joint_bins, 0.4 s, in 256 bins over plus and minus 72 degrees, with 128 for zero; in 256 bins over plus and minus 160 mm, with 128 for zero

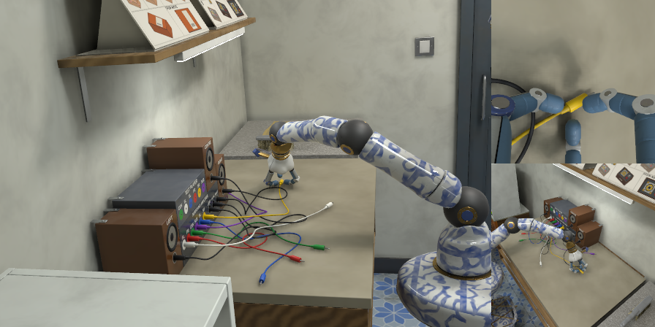R joints -4 53 -47 63 16 50 99, 664 -313 13, 21 -50 -84, -64 -72 27, 24, tips 0 -20 133, 18 10 133, -18 10 133. Torso joints 380. Base. Camera 76 1474 687, 35 -89 -30, -93 -34 -8

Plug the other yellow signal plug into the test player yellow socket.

128 129 128 129 128 127 128 44 128 128 128 128 128 128 128 128 128 128 128 128 128
